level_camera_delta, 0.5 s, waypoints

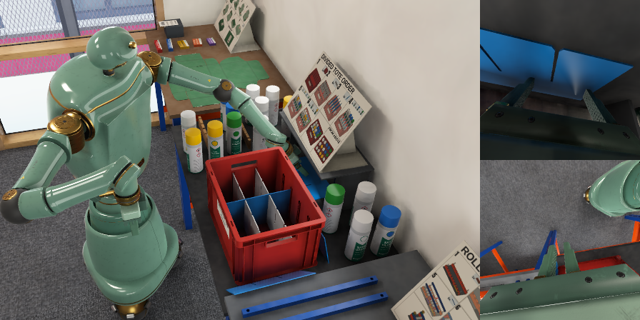R -295 965 849, 0 100 0, -30 0 95, 16. L 272 1245 1456, 58 80 18, -30 0 95, 96. Base. Camera 1264, 0 64 77, 100 -1 0

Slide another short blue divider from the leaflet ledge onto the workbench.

R500500500 L460503501492480517500 B500500500
